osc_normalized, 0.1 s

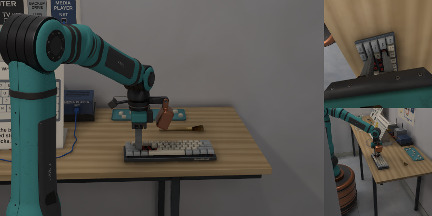R 578 174 803, 0 0 -100, 68 73 0, 24. Base. Camera -563 -982 1486, 69 64 -33, 68 -73 1

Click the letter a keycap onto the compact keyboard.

[0.000, 0.000, 0.000, -0.003, 0.003, 0.000, 0.62, 0.000, 0.000, 0.000]
